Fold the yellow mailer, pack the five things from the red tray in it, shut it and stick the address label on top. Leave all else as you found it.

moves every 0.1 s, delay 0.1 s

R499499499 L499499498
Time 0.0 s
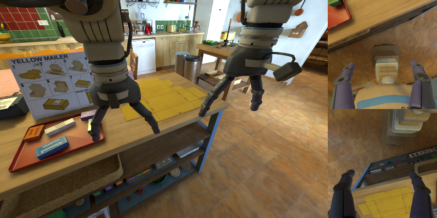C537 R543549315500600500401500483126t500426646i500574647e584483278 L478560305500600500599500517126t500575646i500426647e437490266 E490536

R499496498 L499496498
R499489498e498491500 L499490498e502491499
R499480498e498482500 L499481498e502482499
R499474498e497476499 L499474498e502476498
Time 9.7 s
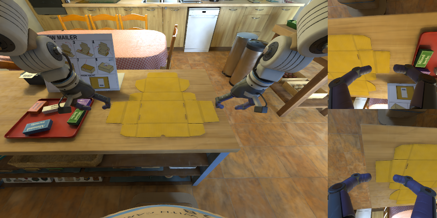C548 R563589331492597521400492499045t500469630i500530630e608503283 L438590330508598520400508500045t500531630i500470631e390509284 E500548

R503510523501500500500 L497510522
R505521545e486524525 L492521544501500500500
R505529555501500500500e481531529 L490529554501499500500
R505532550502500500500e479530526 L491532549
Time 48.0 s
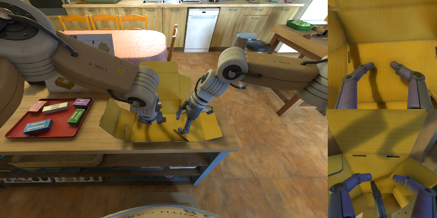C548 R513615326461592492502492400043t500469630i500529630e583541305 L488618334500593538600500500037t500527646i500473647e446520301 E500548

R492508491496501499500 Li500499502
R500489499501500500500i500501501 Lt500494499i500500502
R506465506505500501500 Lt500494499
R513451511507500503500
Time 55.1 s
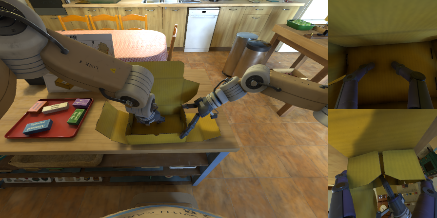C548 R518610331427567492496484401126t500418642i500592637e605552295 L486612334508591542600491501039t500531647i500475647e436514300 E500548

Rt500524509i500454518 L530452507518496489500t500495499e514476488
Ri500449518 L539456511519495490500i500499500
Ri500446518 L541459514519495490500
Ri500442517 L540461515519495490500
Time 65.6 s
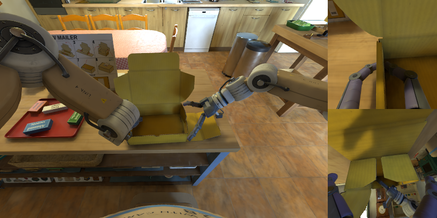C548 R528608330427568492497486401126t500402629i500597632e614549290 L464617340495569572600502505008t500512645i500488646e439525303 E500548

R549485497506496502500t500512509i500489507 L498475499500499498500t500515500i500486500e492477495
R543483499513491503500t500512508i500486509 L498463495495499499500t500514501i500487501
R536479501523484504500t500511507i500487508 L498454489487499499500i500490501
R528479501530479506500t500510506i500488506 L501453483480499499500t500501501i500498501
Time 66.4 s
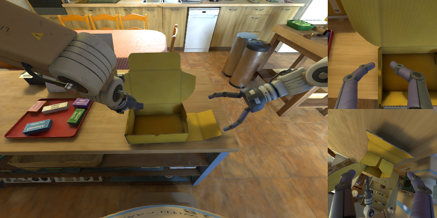C548 R559594330420559501534547419119t500429647i500565647e631541273 L470593332497589545600500506034t500526646i500475647e429503295 E500548

R508505501539479505500t500507500i500501500 L529525499493500499500
R503510504539480505500t500506502i500487502 L513536500497500499500
R500514506540480504500t500500499i500498500 L503544499e512529512
R500516507538481504500t500502499 L500544499e510530511
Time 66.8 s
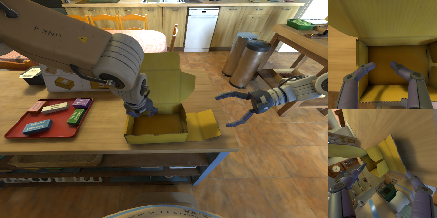C548 R562596332414551506547583469103t500437647i500557648e632544271 L480605331497593537600501506034t500526646i500475646e437513300 E500548

R501513504526488505500t500508500i500490500 L499532498e507522507
R502508501512495505500t500521502i500470500 L499520498
R501503498t500499500i500504499 L499512498
L499509499
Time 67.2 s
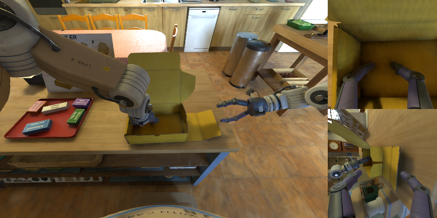C548 R563601333410543508544590503074t500450648i500541648e632547271 L480617331497593537600500506034t500526646i500475646e439519301 E500548

R499499499t500489498 L498507499
hold
hold
Lt500496499i500506499
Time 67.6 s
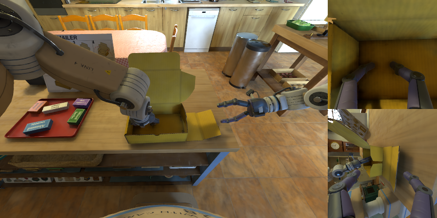C548 R563602334410543508544590503104t500439646i500560647e632548272 L480618332498593538600500506034t500525645i500474646e439520302 E500548

Lt500492498i500512497
Lt500491498i500514497
R498497499
Lt500504502i500492503
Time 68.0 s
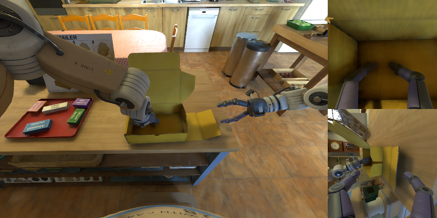C548 R562602334410543508544590503105t500439646i500560647e631547271 L481618332499593538600499506020t500522644i500485643e439520302 E500548

Lt500505503
Lt500506503i500490503
Li500491502
R499499500 Li500491502
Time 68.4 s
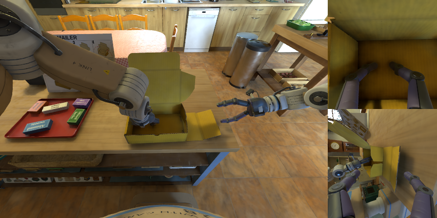C548 R562601334410543508544590503105t500439646i500560647e632547272 L481618332499593538600498506027t500524645i500481645e438520302 E500548

Lt500505502i500490502
Li500490502
L499499499500500500500i500490503
Lt500506503i500490503
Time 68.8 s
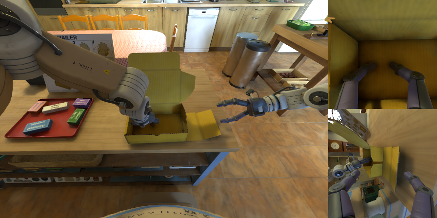C548 R562601334410543508544590503105t500439646i500560647e631547272 L480618332499593538600499506029t500524645i500478645e438520302 E500548

Li500491503
Lt500499500
Lt500499499
hold
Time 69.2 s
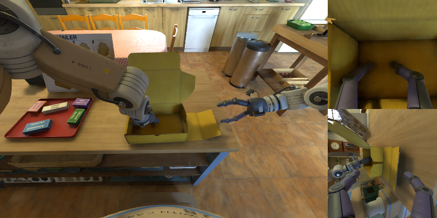C548 R562601334410543508544590503105t500439646i500560647e632547271 L481617331499593538600498506037t500528647i500473647e439519302 E500548

L496504499t500499499i500494501
R498499498 L493509498500500501500i500495501
L493510498499500502500
Lt500498500
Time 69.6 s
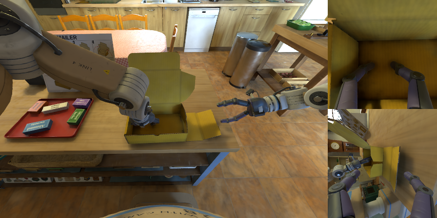C548 R562601334410543508544590503105t500439646i500560647e632548271 L480618332499592539600499506036t500528646i500475646e439520302 E500548

R499499500 L494509498
L494509498499500501500t500497500i500493503
hold
Lt500496500i500492503
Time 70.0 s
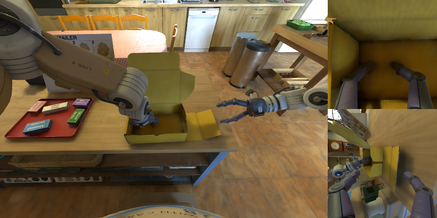C548 R562601334410543508544590503105t500439646i500560647e631548272 L480618332499592538600499506036t500528646i500476646e438520302 E500548

R489502499500501503500 Lt500495500
R475508498500502508500
R465508497500502508500 Lt500494500i500491504
R461503497500501506500
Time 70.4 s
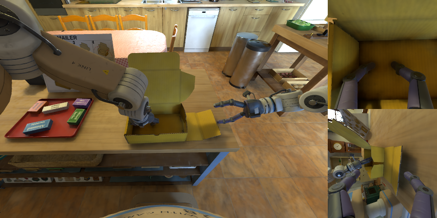C548 R556604334408537509538593502105t500439646i500560647e630553272 L480618332499592538600499506036t500528646i500476646e438520302 E500548

R460497497 Lt500493500
R462494497 Lt500493499i500490503
R466488497
R468482498500500501500 Lt500492499
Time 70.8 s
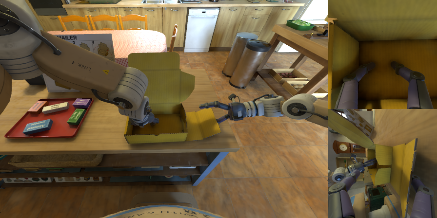C548 R540603333407534509535594502108t500439646i500563646e627556276 L480617332499592538600499506035t500527647i500476646e438520302 E500548

R470478498500500502500i500496501 Lt500493499
R471477498500500503500i500495501 Lt500493499i500490503
R470478498500500503500i500494502
R468483498i500493502 Li500490503
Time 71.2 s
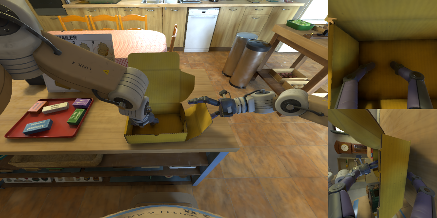C548 R529595332406532509532595501109t500438646i500564646e624555279 L480618332499592538600499506034t500526646i500475646e438520302 E500548

R474489498i500493502
Ri500493501
R508502499i500493501 Li500489503
R527509500501500499500i500492501 Lt500495498
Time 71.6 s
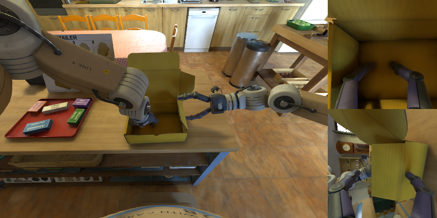C548 R521591332406531509532595501109t500438646i500564646e622556281 L480618332499592538600499506033t500525646i500475646e438520302 E500548

R542514501500500500500i500494501
R549515502500500502500
R554512502500500503500i500501500 Lt500498500
R555507502500500503500i500504499 Li500487504
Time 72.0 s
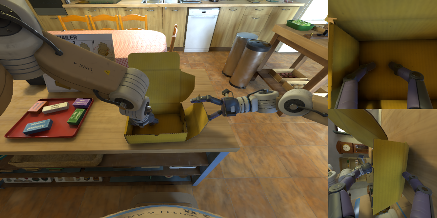C548 R536596333405531510531595502101t500438646i500556647e628555275 L480618332498592538600500506029t500522645i500477645e439520302 E500548

R554505502 Lt500500501
R555507502499500501500t500503500i500499500 Li500486505
R539507501t500514500i500488500 Lt500501501
R517507500500500500500 Lt500502501
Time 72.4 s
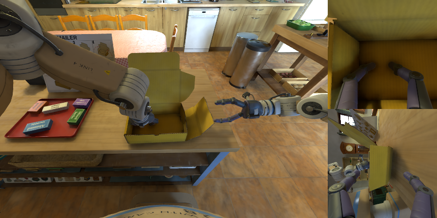C548 R562600334404528510528596501100t500441646i500558647e632554270 L479618332498592538600500506029t500522645i500477646e439520302 E500548

R502508500501501499500t500509500i500488500 Lt500503501i500485504
R498508499501501498500t500504500i500488500 Li500484504
R499508499500501498500t500503500i500488500 Lt500504501
R499507499500501498500t500505500i500488500 Li500483504
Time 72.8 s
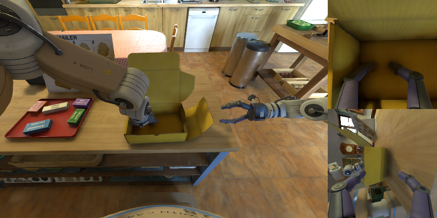C548 R565603334405528511529596502074t500453646i500544647e631554270 L479618332498592538600500506029t500523645i500477646e439520302 E500548

R499507499501502498500t500508500i500488500 Lt500505502
R500508499t500509500i500489500 Li500482504
R500508499500501499500t500511500i500495500 Lt500506502i500481504
R500507499500501498500t500512500i500496500
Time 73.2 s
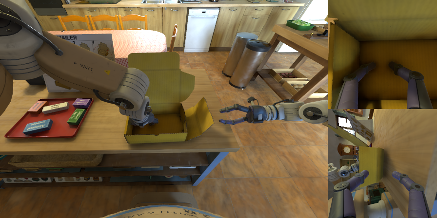C548 R565607334406530513531595502052t500461646i500529647e631555269 L479618332497592538600500506029t500523645i500477646e439520302 E500548

R499506499501502498500t500501500i500496499 Lt500507502
R499505499t500509498i500482495 Lt500508502i500480504
R498503499501502499500t500503500i500499500
R498501499t500512497i500488496 Lt500509502i500479504
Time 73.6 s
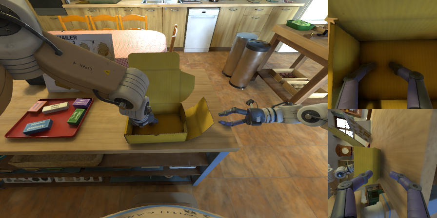C548 R565611334406532515533595502028t500473645i500518644e632557269 L479618332498592538600500506029t500523645i500477646e439520302 E500548

R498500499500501498500t500501501i500508502 Li500478504
Lt500510502
Lt500510503i500477504
hold
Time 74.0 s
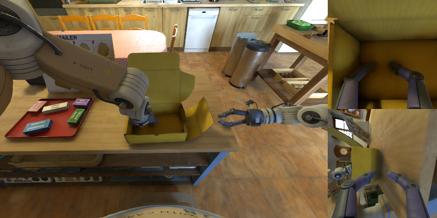C548 R565611334407534517534594502029t500476646i500521646e632556268 L479618332498592538600500506030t500524645i500477646e439520302 E500548

Rt500499500 Lt500510503i500476504
R489497499
R475495498501501499500 Lt500511503i500476504
R465493497501501498500 Lt500511502i500475503
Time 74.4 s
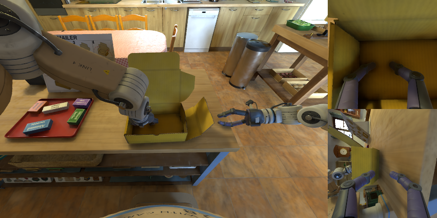C548 R563611334407534517534594502034t500474646i500525646e632556268 L479618332498592538600500506031t500524646i500477646e438520302 E500548

R463492498501501497500 Lt500512502
R464493498501501497500 Li500475503
R463493497e495499508 Li500475503
R464493497500502498500 Lt500509502
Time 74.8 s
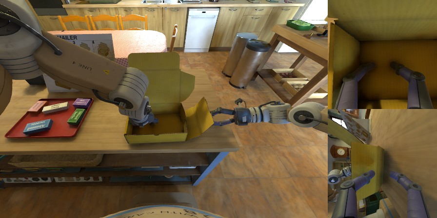C548 R547609333409537518538592502034t500474646i500525646e630557271 L479618332498592538600500506037t500527646i500474646e438520302 E500548

R464492497500502497500 Li500478503
R465489497501501497500 Lt500507502
R466484498501500496500 Lt500506502i500481503
R469484499501501492500
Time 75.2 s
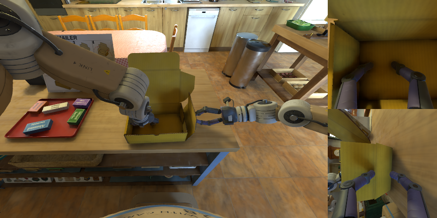C548 R533605332411540520541591502034t500475646i500525646e627556276 L479618332498592538600500506041t500529647i500471647e439520302 E500548

R471487499502502487500 Lt500505501i500483503
R477492500505506481500 Lt500504501i500484503
R484497501508509476500 Li500485503
R490501502509509474500 Lt500503501
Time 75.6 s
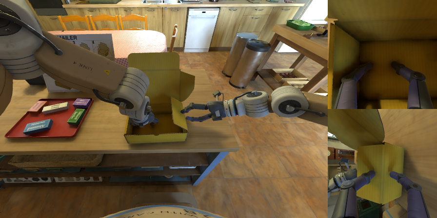C548 R523601333422556527559581503034t500475646i500525646e622551284 L479618332498592538600500506041t500529647i500471647e439520302 E500548

R492502503509508472500t500499500 Li500486503
R492504504509506472500 Lt500502501i500487503
R492505505509505471500 Lt500501501i500488503
R493507506510505470500t500501500e432467534 Li500489503
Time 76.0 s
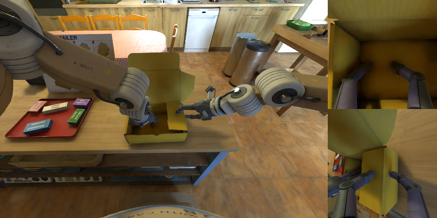C548 R521603334446574541582557505036t500473646i500525646e611543293 L480618332498592538600500506041t500529647i500471647e439520303 E500548

R494508507511505471500t500502500e425468527 Lt500500501
R495511508513504472500e419471518 Li500490503
R496513508515504473500t500500501i500498500e414472508 Lt500499500i500491503
R498511508513503481500t500499500i500495500e433481501 Li500492503
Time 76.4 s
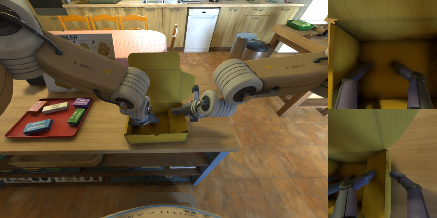C548 R520606337479581555598521506035t500473646i500525646e583531304 L480617332498592538600500506041t500528647i500471647e439520302 E500548

R501508506509502492500t500503499i500496499e466491498 Lt500498500i500493503
R504507505506501499500t500508498i500492498e491499499 Lt500497500i500493503
R504508504505501502500t500509498i500491497e497502500 Lt500496500
R502507504504501502500i500492498 Li500494503
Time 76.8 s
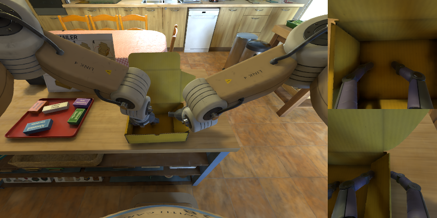C548 R520610341492573568600506505028t500475645i500520645e566526304 L480617332497592538600500506041t500529647i500471647e440519302 E500548

R501505504503501501500t500508498i500492498 Lt500495500i500495503
R501504505502500500500t500507498i500492498 Lt500495499i500496502
R501504505502500500500t500507499i500491498 Lt500494499
R501504505503500500500t500507499i500491498 Li500497502
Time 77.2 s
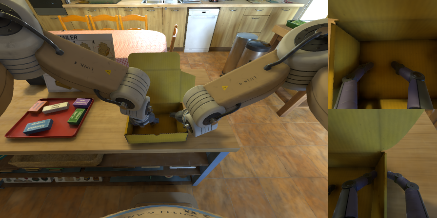C548 R521612343491570571600508505018t500481644i500515644e566528305 L480617332497592539600500506040t500528647i500472647e440520303 E500548

R501505505503501501500 Lt500494499i500498502
R501505505502501501500t500507498
R501506506502501500500 Li500499502
R501507505502500499500i500493498 Lt500496499i500499502
